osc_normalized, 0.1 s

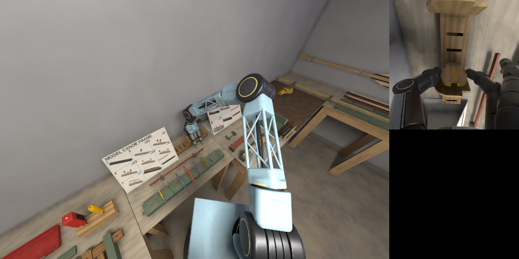R 701 332 88, 0 0 -100, -70 -72 0, 49, tips 0 -38 175, 30 103 172, 0 34 177, -30 103 172. Base. Camera 19 214 951, 66 9 -74, 13 -99 0

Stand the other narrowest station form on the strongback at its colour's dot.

[-0.004, -0.002, 0.098, 0.000, 0.000, 0.000, 0.56, 0.000, 0.000, 0.000, 0.000, 0.000, 0.000, 0.000, 0.000, 0.000, 0.000, 0.000, 0.000, 0.000, 0.000, 0.000]
